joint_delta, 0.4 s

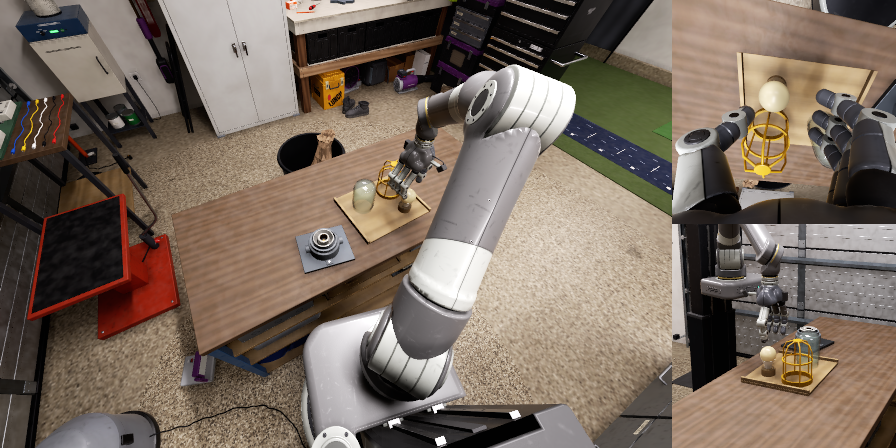R joints 44 39 22 89 -34 64 -145, 590 -289 166, 0 1 -100, -35 94 1, 79, tips 0 -52 176, 30 50 178, 0 50 178, -30 49 178. Torso joints 829. Camera 11 138 838, 57 -14 -81, -25 -97 0

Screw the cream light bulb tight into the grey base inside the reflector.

R504520495475495502489499t500500500i500500500m500499500r500500500
